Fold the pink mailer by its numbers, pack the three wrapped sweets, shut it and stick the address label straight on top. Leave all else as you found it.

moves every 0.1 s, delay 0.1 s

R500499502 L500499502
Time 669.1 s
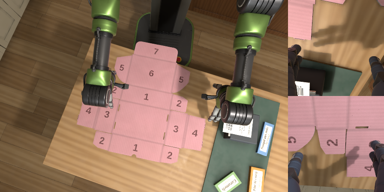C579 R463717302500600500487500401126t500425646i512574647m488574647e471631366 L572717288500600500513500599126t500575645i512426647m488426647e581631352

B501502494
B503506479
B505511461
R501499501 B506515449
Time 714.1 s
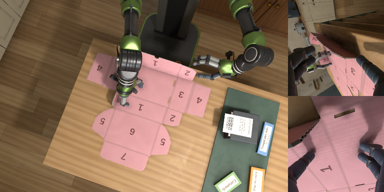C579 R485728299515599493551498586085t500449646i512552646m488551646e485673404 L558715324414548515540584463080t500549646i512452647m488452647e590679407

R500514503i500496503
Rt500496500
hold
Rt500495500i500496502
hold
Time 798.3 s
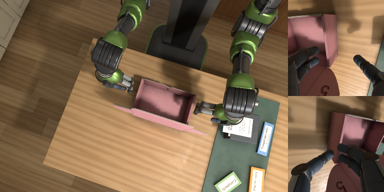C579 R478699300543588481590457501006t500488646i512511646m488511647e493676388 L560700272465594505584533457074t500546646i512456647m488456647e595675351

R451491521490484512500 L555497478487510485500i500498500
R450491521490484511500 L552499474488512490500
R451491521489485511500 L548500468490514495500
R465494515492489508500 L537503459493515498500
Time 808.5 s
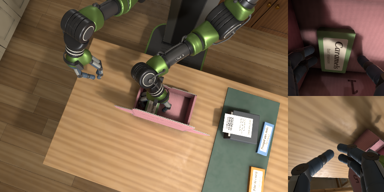C579 R450695311530592475591480535006t500488646i512511646m488511647e491678397 L508725285488596476595504468080t500551646i512451646m488456647e570668354

L507448501499502501500t500476497i500516500m500515498
L516449500496504502500t500475496i500519499m500517498
L520461500496504503500t500507500i500498500m500494500
L515478500497503502500t500516502m500488501
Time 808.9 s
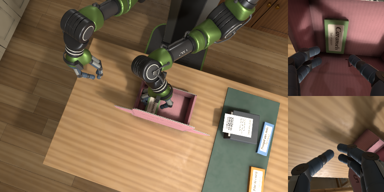C579 R450695311530592474591480535006t500488646i512511646m488511647e491678397 L510709285486596475594505466046t500530644i512465646m488468645e571669354

hold
hold
Lt500502500
hold
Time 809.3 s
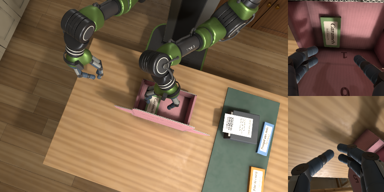C579 R450695311530592474592480535006t500488646i512511646m488511647e491678397 L513704285484595473593505463071t500545646i512457646m488457646e574671356

L513498497t500508500i500492500m500492500
L533495491500499500500i500491500
L552493484500498500500m500493500
R502499501 L561493481500497500500
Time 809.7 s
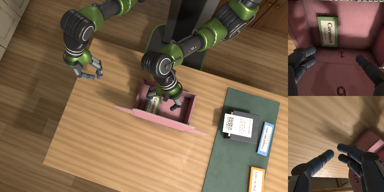C579 R450695311530592474591480535006t500488646i512511646m488511647e491678397 L517703284484595473593505463081t500550646i512452647m488451647e577672356

L563494481500497500500
L562494481500497500500
L561495481500496499500
L561496481500496499500
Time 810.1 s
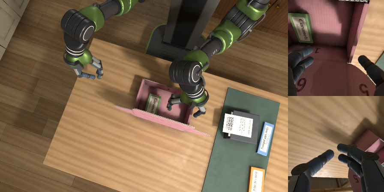C579 R450695311530592474592480535006t500488646i512511646m488511647e491678397 L542701276484595473594506467087t500553646i512448646m488449646e589675358

L561497481501496499500
L562497481501496499500
L562498481500496499500
L562498481500496499500
